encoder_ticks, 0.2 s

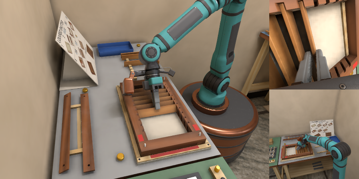R joints -24 4 113 46 57 -5, 598 392 45, -5 64 -77, -7 76 64, 10. Camera 793 966 607, -13 -77 -62, -99 16 2
1769,2099,3331,2573,2695,1996,10

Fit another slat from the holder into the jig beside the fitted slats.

1772,2097,3329,2571,2701,1998,20
